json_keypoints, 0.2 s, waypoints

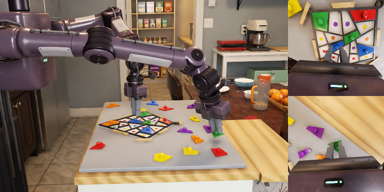R 757 -160 55, 28 25 -93, 67 -74 0, 13. L 469 25 59, 0 0 -100, 51 -86 0, 21. Base. Camera 497 -1047 443, 1 96 -28, 100 -1 -2
{"right": {"points": [723.2, -189.6, 166.4, 745.6, -147.6, 55.0, 767.8, -172.1, 55.1]}, "left": {"points": [469.3, 25.9, 178.7, 479.2, 7.8, 58.8, 458.4, 43.1, 58.7]}, "base": [0.0, 0.0, 0.000]}

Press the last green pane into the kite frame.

{"right": {"points": [702.2, -179.6, 180.2, 733.1, -145.9, 68.9, 744.5, -162.3, 68.8]}, "left": {"points": [472.5, 37.7, 192.0, 481.2, 19.1, 72.0, 462.5, 55.7, 72.1]}, "base": [0.3, 0.1, 0.000]}
